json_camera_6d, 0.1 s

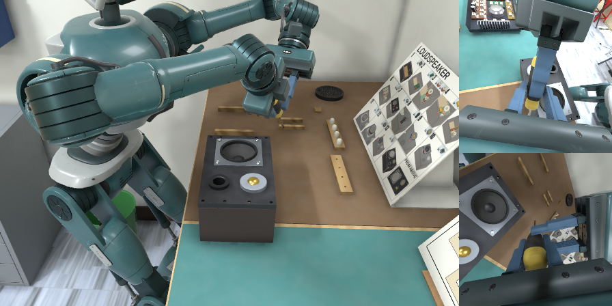R 94 -104 846, 28 25 93, 32 -93 16, 29. L 99 -110 858, -30 95 -13, -91 -24 35, 32. Base. Camera 656, 0 -82 -57
{"right": {"position": [0.094, -0.104, 0.846], "rotation": [-0.905, -0.253, 0.342, 0.320, -0.934, 0.156], "gripper": 0.029}, "left": {"position": [0.099, -0.110, 0.858], "rotation": [-0.302, -0.218, -0.928, -0.906, -0.237, 0.351], "gripper": 0.032}, "base": [0.000, 0.000, 0.000]}

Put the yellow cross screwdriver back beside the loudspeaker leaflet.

{"right": {"position": [0.094, -0.104, 0.846], "rotation": [-0.905, -0.252, 0.343, 0.319, -0.935, 0.156], "gripper": 0.000}, "left": {"position": [0.099, -0.110, 0.859], "rotation": [-0.302, -0.220, -0.928, -0.906, -0.238, 0.351], "gripper": 0.000}, "base": [0.000, 0.000, 0.000]}
